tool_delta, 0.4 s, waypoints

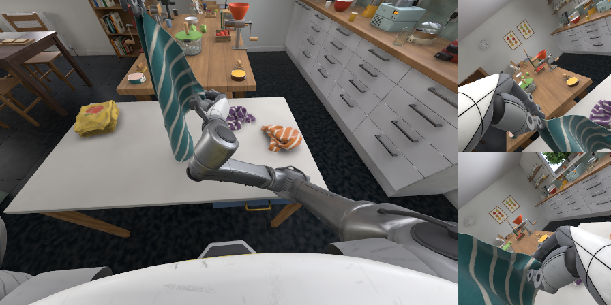R -93 286 431, -69 23 69, 70 -1 71, 0, tips 18 48 132, 24 62 135, 7 60 134, -11 57 131. L -205 73 460, 3 97 26, -10 26 -96, 0, tips 17 -44 136, 26 -56 136, 6 -53 136, -12 -51 131. Base. Camera 1412, 0 80 60, 100 0 0

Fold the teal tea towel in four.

R516527478519484490500t500508497i499492497m500497499 L500501501500500502500t503478491i496514494m500507496r500499500 B500500500
